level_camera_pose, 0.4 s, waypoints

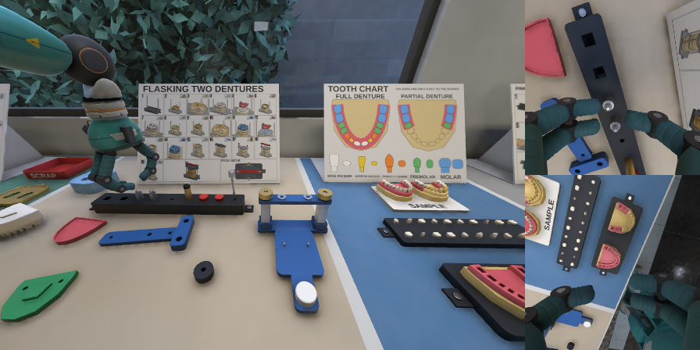R 360 28 134, 0 100 0, 36 0 -93, 34, tips 0 -27 130, 12 25 130, -12 25 131. L -286 205 343, 1 100 0, 35 -1 94, 23, tips 0 21 129, 12 -20 131, -12 -20 131. Base. Head 0 28. Camera 1070, 0 47 88, 100 0 0
R590507283500600500536500407034t500500500i500500500m500500500 L428551336501600500535499594023t500500500i500500500m500500500 B500500500 E500500

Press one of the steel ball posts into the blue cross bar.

R590507284500600500536500407035 L428560335501600500535500594023t500500501m500500501 B500499500
